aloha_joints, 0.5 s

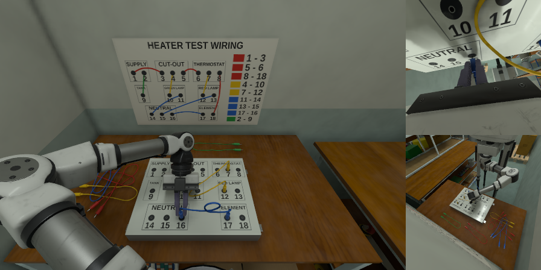R joints -65 104 105 118 54 99 -47, 519 70 80, -66 0 -75, 0 -100 -1, 12. Torso joints 669. Base. Head 0 39. Camera 255 0 612, 78 0 -63, 0 -100 0
[-1.139, 1.808, 1.834, 2.051, 0.945, 1.726, -0.818, 0.11, 0.669, 0.000, 0.000, 0.000, 0.001, 0.684]

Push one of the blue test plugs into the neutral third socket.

[-1.132, 1.788, 1.860, 2.046, 0.973, 1.707, -0.814, 0.00, 0.668, 0.000, 0.000, 0.000, 0.001, 0.684]
